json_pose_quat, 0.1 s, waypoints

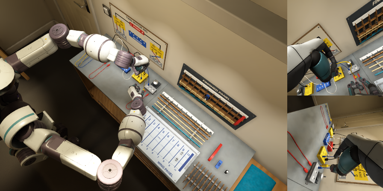R 727 -338 154, 74 11 -66, -2 99 14, 14, tips 21 34 153, 23 82 155, 8 54 92. L 775 -316 330, 0 0 -100, -100 -1 0, 0, tips 24 -50 134, 28 -66 135, 9 -56 79. Base. Camera 286 -821 1421, 30 31 -90, 70 -71 -1
{"right": {"position": [0.727, -0.338, 0.154], "rotation": [0.407, 0.021, 0.911, 0.069], "gripper": 0.014, "thumb": [0.021, 0.034, 0.153], "index": [0.023, 0.082, 0.155], "middle": [0.008, 0.054, 0.092]}, "left": {"position": [0.775, -0.316, 0.330], "rotation": [0.001, -0.710, 0.705, -0.001], "gripper": 0.000, "thumb": [0.024, -0.050, 0.134], "index": [0.028, -0.066, 0.135], "middle": [0.009, -0.056, 0.079]}, "base": [0.000, 0.000, 0.000]}

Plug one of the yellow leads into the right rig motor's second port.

{"right": {"position": [0.744, -0.346, 0.118], "rotation": [0.401, 0.033, 0.911, 0.088], "thumb": [0.022, 0.034, 0.153], "middle": [0.008, 0.054, 0.093]}, "left": {"position": [0.775, -0.316, 0.331], "gripper": 0.001, "thumb": [0.026, -0.065, 0.125], "index": [0.030, -0.054, 0.128], "middle": [0.009, -0.056, 0.080]}}
